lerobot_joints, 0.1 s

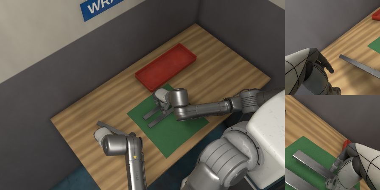R joints 29 -2 -61 84 -9 -80 64, 543 133 42, 0 -1 -100, 99 14 0, 10, tips 15 30 134, 17 64 136, 7 49 68, -11 46 60. L joints -13 46 -2 127 26 -71 33, 461 460 132, 0 0 -100, -99 -14 0, 25, tips 14 -22 134, 16 -80 136, 7 -47 80, -11 -44 71. Torso joints 845. Base. Camera -31 541 1269, 47 -25 -85, -51 -86 -3
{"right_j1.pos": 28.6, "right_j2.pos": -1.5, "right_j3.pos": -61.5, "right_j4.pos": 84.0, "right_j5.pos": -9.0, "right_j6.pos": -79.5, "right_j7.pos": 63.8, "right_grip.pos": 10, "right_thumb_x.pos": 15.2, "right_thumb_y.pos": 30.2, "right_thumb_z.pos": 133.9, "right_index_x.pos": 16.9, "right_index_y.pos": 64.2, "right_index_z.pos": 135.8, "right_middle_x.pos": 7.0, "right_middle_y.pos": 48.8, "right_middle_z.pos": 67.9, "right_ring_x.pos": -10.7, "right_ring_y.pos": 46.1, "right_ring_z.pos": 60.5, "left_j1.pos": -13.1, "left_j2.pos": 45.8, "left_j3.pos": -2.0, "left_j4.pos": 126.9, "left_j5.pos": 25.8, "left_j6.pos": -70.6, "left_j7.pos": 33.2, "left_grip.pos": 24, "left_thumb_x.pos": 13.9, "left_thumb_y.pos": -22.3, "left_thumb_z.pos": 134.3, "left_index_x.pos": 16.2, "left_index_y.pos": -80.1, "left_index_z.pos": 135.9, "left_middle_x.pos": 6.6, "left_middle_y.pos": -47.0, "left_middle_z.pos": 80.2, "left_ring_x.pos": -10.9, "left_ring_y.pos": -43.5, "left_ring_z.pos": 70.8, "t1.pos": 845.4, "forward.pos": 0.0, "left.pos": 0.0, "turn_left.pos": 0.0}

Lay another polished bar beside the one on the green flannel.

{"right_j1.pos": 29.7, "right_j2.pos": -0.6, "right_j3.pos": -63.4, "right_j4.pos": 82.7, "right_j5.pos": -8.0, "right_j6.pos": -78.4, "right_j7.pos": 66.3, "right_grip.pos": 0, "right_thumb_x.pos": 15.2, "right_thumb_y.pos": 43.2, "right_thumb_z.pos": 131.0, "right_index_x.pos": 18.2, "right_index_y.pos": 52.8, "right_index_z.pos": 132.3, "right_middle_x.pos": 6.9, "right_middle_y.pos": 48.3, "right_middle_z.pos": 68.2, "right_ring_x.pos": -10.7, "right_ring_y.pos": 45.3, "right_ring_z.pos": 60.9, "left_j1.pos": -13.0, "left_j2.pos": 45.9, "left_j3.pos": -2.0, "left_j4.pos": 127.0, "left_j5.pos": 25.9, "left_j6.pos": -70.7, "left_j7.pos": 33.2, "left_grip.pos": 24, "left_thumb_x.pos": 13.7, "left_thumb_y.pos": -22.1, "left_thumb_z.pos": 134.3, "left_index_x.pos": 16.1, "left_index_y.pos": -80.1, "left_index_z.pos": 135.8, "left_middle_x.pos": 6.2, "left_middle_y.pos": -47.1, "left_middle_z.pos": 79.5, "left_ring_x.pos": -10.9, "left_ring_y.pos": -43.5, "left_ring_z.pos": 70.1, "t1.pos": 844.8, "forward.pos": -0.1, "left.pos": -0.1, "turn_left.pos": 0.0}
